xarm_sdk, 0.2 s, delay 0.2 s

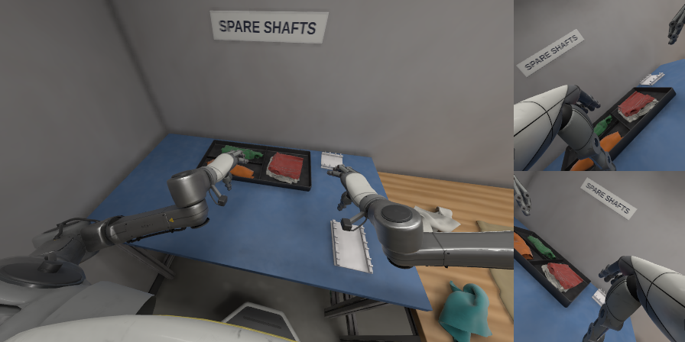R 539 -170 172, 47 13 -87, 84 23 49, 104, tips 9 -10 133, 25 113 135, 7 113 135, -12 113 131. L 542 177 172, 47 -13 -87, -84 23 -49, 104, tips 9 10 133, 25 -109 136, 7 -113 136, -12 -113 132. Base. Head 12 46. Camera 134 17 636, 68 14 -72, 21 -98 0
right.set_servo_cartesian([539.1, -169.9, 171.5, 150.9, -0.1, 105.1])
right.set_gripper_position(850)
right.move_thumb(8.7, -10.1, 133.0)
right.move_index(25.3, 112.7, 134.7)
right.move_middle(6.6, 112.5, 135.3)
right.move_ring(-11.7, 113.1, 131.3)
left.set_servo_cartesian([542.0, 176.8, 172.5, -151.0, 0.1, -105.5])
left.set_gripper_position(850)
left.move_thumb(8.8, 9.9, 133.1)
left.move_index(24.7, -109.3, 135.8)
left.move_middle(6.6, -112.6, 135.6)
left.move_ring(-11.8, -113.1, 131.7)
base.move(0.0, 0.0, 0.0)
head.move(12.0, 45.9)

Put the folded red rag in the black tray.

right.set_servo_cartesian([507.2, -198.2, 172.7, 151.7, 0.3, 102.7])
right.move_thumb(8.3, -10.1, 133.1)
right.move_index(25.2, 112.6, 134.3)
right.move_middle(6.6, 113.0, 135.2)
right.move_ring(-11.7, 113.3, 131.2)
left.set_servo_cartesian([510.5, 194.9, 174.3, -151.6, 0.6, -104.2])
left.move_thumb(8.3, 9.9, 133.2)
left.move_index(24.8, -112.4, 134.7)
left.move_middle(6.6, -112.8, 135.6)
left.move_ring(-11.7, -113.2, 131.6)
base.move(0.1, 0.0, 0.0)
